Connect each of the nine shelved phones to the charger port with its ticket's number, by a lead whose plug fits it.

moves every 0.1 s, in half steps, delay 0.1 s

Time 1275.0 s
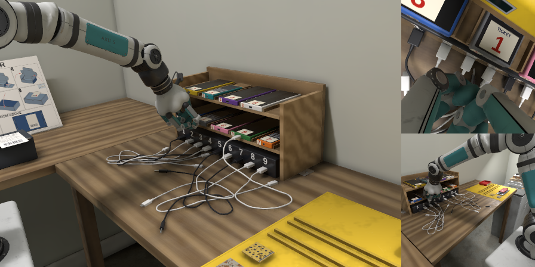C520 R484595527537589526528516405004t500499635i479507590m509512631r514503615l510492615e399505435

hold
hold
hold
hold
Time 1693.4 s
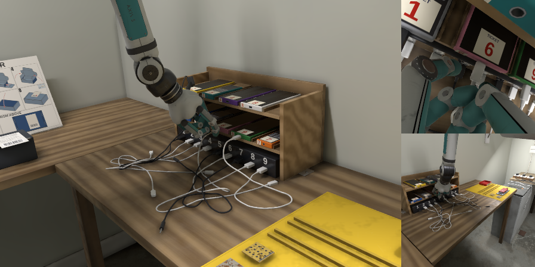C520 R498593511555580524526510404023t500475649i479507590m512517648r511503616l509492615e440447472

Rt500508499m498497500
Rt500510497m498497500
Rt500511496m498496499
Rt500511496m498497500
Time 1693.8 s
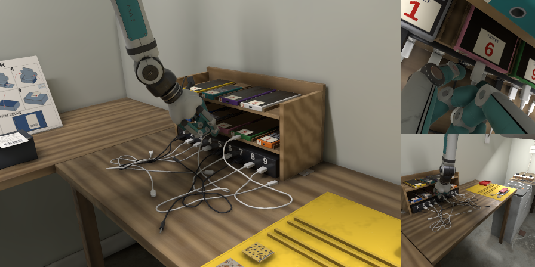C520 R498593511555580524526510404015t500483649i479507590m510514649r511503616l509492615e440447472

Rt500510496m497495499
Rm497495498
Rt500507496m496494497
Rt500507496
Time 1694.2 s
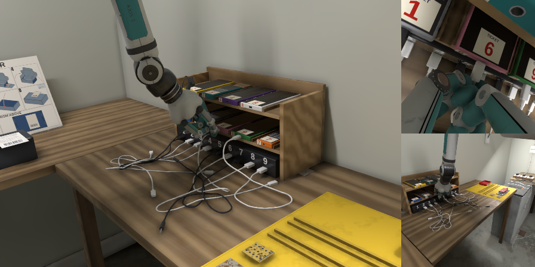C520 R498593511555580524526510404004t500495644i479507590m507511648r511503616l509492615e440447472

hold
Rt500506496
hold
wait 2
R501498498498500499500
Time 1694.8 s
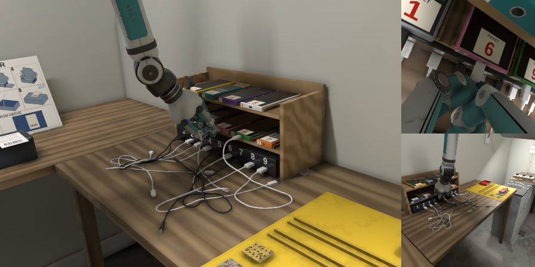C520 R498593511555580524526510404004t500495644i479507590m507512648r511503616l509492615e440447472

R500496500497498498500
R502496501496498495500
R503498499
R502500501497498496500
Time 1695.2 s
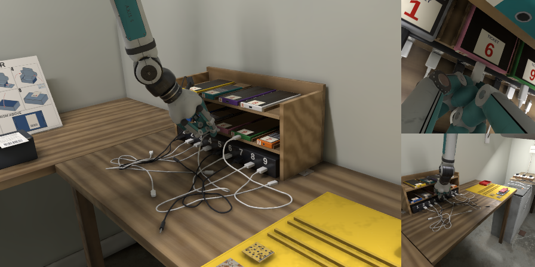C520 R498593511556580522527507404003t500496643i479507590m506512648r511503616l509492615e439447473

R503500502495498497500
R503500504495498497500
R503500504497498496500t500501500
R504498505497498496500t500502499
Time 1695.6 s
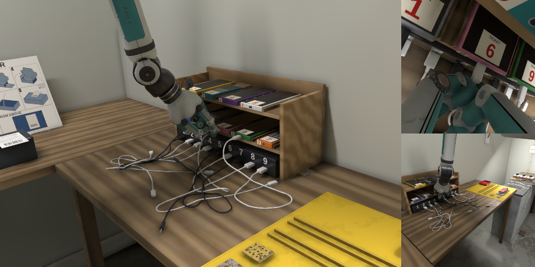C520 R499594512558579520528503404003t500496643i479507590m506512648r511503616l509492615e439448474

R504496505497498496500t500503498
R506496506497500496500t500502498
R506496506496498495500
R509496505496498495500t500502498
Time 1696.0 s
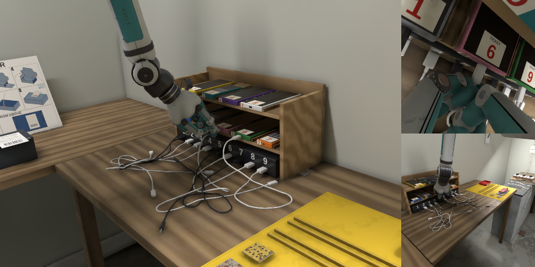C520 R499594512560578518529499404003t500496642i479507590m505513648r511503616l509492615e438449475

R509496505497498496500
R509496505497498496500
R510496508497498496500t500501499
Rt500499500
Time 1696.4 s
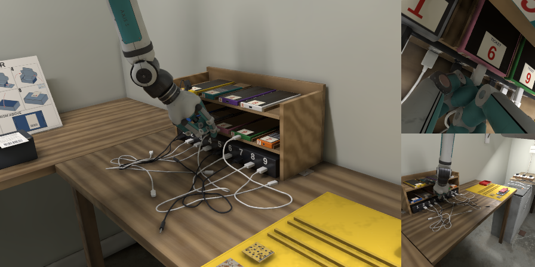C520 R499594512561578516530496405003t500497641i479507590m504513648r511503616l509492615e437450475

Rt500498500
hold
R508494507501500498500
Rt500500499
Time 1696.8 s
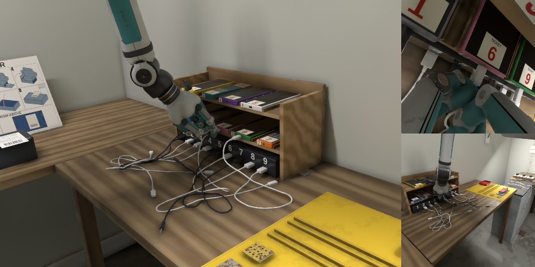C520 R499594512561578516530496405003t500496640i479507590m504513648r511503616l509492615e437450475

hold
hold
hold
R509492505
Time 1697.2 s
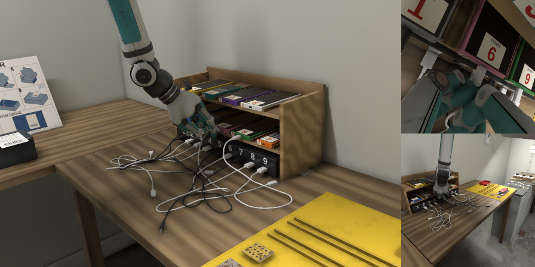C520 R499594512561577515530495405003t500496639i479507590m503513647r511503616l509492615e437450476

hold
hold
R510494506
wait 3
R510492506
hold
hold
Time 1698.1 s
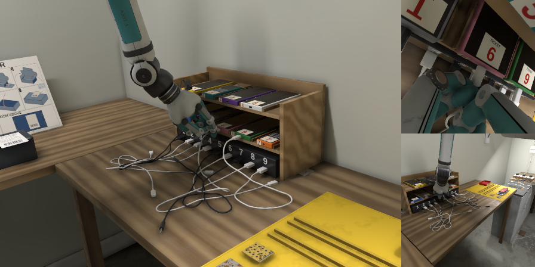C520 R499594512561578515530495405003t500496639i479507590m503513647r511503616l509492615e437450475

hold
R509492505506500501500r498488489l505511488
R505492503510500503500
R503494499509498505500
R501496498510498506500
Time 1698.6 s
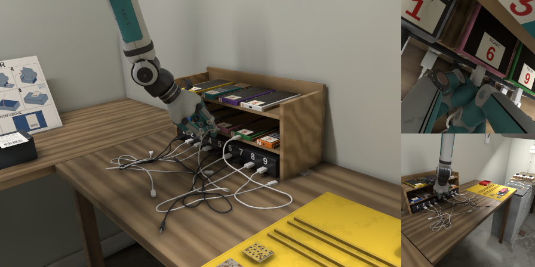C520 R499593512560578517530499404003t500496639i479507590m503513647r511503616l509492615e438449475

R499496497510500506500t500501499
R497496496509500505500t500502499
R497496496507500504500
hold
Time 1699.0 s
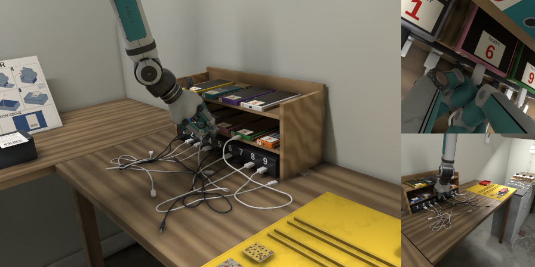C520 R499593512556579523530507405003t500495640i479507590m504511647r511503616l509492615e440447472

hold
Rt500493500m505506501
Rt500488502
Rt500487503m507505501
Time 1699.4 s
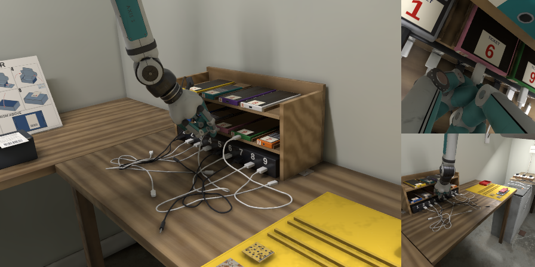C520 R499593512556579524530508405006t500492640i479507590m506513647r511503616l509492615e440447472

Rt500487502m508504500
Rt500487501m507505500
Rt500487501m505506500
Rt500488500m503505499
